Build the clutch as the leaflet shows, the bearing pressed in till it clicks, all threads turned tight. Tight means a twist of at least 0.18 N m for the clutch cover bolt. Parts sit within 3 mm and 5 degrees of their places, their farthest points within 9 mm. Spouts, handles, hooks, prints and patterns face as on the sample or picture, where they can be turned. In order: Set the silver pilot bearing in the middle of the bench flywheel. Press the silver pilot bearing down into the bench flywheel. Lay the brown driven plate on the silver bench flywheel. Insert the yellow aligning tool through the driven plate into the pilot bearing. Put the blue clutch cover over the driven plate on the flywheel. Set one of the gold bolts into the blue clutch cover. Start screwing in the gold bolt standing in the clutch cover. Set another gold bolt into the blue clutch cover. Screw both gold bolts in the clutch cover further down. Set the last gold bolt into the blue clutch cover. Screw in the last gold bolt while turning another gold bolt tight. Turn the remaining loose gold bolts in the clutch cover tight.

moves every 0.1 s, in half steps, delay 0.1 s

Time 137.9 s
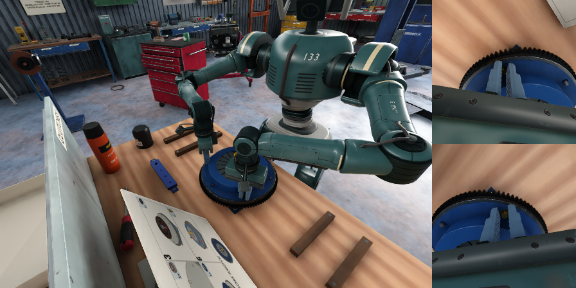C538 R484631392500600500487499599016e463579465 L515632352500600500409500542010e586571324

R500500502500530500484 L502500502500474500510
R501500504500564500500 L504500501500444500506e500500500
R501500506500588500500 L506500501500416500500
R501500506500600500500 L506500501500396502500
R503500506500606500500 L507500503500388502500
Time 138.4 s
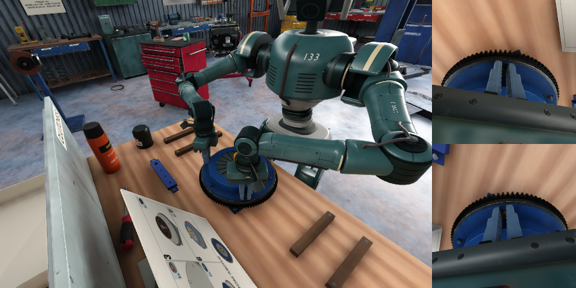C538 R484631393500600500538500593010e463581465 L516632352500600500400500497010e586571324

R503500506502598500500 L507500505500394502500
R503500504502560500500 L504500501500434500500
R500500502500522500500
R500500502 L500500500500496500500
hold
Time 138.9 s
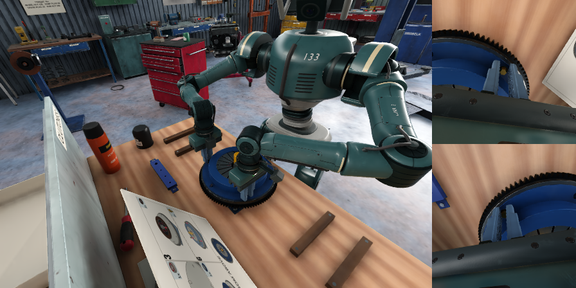C538 R485631394500600500582500557010e464584466 L517632352500600499420500440016e587573324

hold
hold
R498500502502472500510 L498500500500532500484
R498500500502442500506 L496500499500564500500
R498500498500416500500 L496500501500586498500e496484499
R497500496500404500500 L496500501500596498500
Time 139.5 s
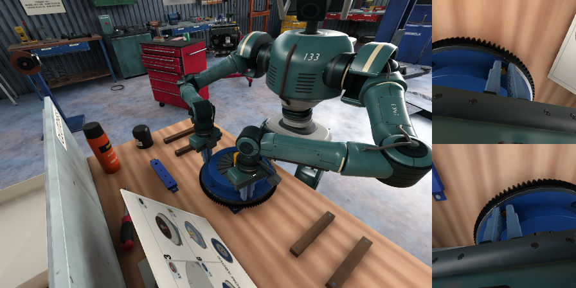C538 R484631394500600500569500573010e464583466 L517632352499600500408499460011e587573324

R498500498500420500500 L496500501502576498500
R500500498500446500500 L498500500500550500500
R500498498500460500500 L498500500500538500500
R499500496498464500500 L498500500500534500500
R500500498498464500500 L498500500500534500500
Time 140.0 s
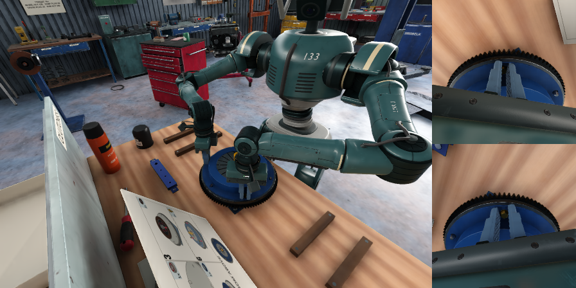C538 R484631393500600501511499599016e463580465 L516633352500600500402500522010e586571324

R500500498500466500500 L498500500500532500500
R500500498500480500500 L500500500500520500500
R500500498500494500500
hold
hold
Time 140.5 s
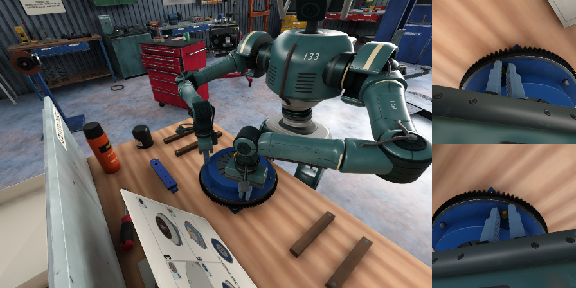C538 R484631392500600500488500599016e463579465 L515633352500600500409500542010e586570324

R500500502500530500484 L502500500500474500510
R501500504500562500500 L504500499500444500506
R501500506500586500500 L504500499500418500500
R503500506502600500500e501508504 L504500499500400502500
R503500506502606500500 L506500501500390502500e504506499
